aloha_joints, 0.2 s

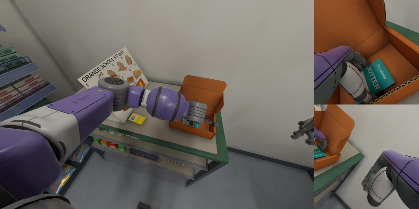R joints 30 111 -30 127 80 -18 22, 416 -329 1088, 19 7 -98, 92 33 21, 0, tips 21 44 80, 17 48 125, 6 43 75, -10 40 66. L joints 88 17 -97 95 32 -76 89, 501 -34 906, 0 0 -100, -100 1 0, 78, tips 15 -1 125, 21 -94 125, 4 -94 125, -12 -96 121. Torso joints 498. Base. Head 20 46. Camera 123 28 1392, 65 24 -72, 34 -94 0
[1.528, 0.295, -1.701, 1.655, 0.567, -1.318, 1.557, 0.81, 0.015, -0.001, 0.125, 0.021, -0.094, 0.125, 0.004, -0.094, 0.125, -0.012, -0.096, 0.121, 0.524, 1.931, -0.515, 2.215, 1.396, -0.320, 0.388, 0.00, 0.021, 0.044, 0.080, 0.017, 0.048, 0.125, 0.006, 0.043, 0.075, -0.010, 0.040, 0.066, 0.498, 0.000, 0.000, 0.000, 0.351, 0.804]

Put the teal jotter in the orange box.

[1.571, 0.312, -1.661, 1.720, 0.616, -1.380, 1.539, 0.79, 0.015, 0.000, 0.124, 0.022, -0.091, 0.126, 0.004, -0.092, 0.125, -0.012, -0.093, 0.121, 0.525, 1.932, -0.517, 2.216, 1.395, -0.319, 0.389, 0.00, 0.021, 0.045, 0.080, 0.017, 0.047, 0.125, 0.006, 0.043, 0.075, -0.010, 0.040, 0.066, 0.498, 0.000, 0.000, 0.000, 0.350, 0.804]
